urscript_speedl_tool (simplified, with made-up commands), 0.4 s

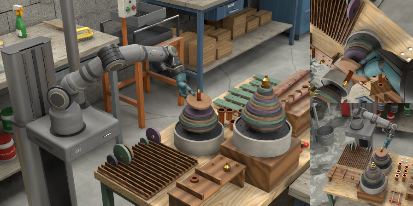R 120 884 1712, 57 10 -81, -6 100 8, 6, tips 13 29 105, 17 47 107, 4 48 104. Base. Camera 1089, -2 47 88, 100 4 0

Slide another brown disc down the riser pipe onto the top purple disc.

speedl(in_tool([0.001, 0.021, 0.004, -0.49, 0.01, -0.01]), a=5)
rq_move(255)
set_thumb([-0.003, -0.002, 0.001])
set_index([0.000, 0.000, 0.000])
set_middle([0.000, 0.000, 0.000])
set_base([0.000, 0.000, 0.000])
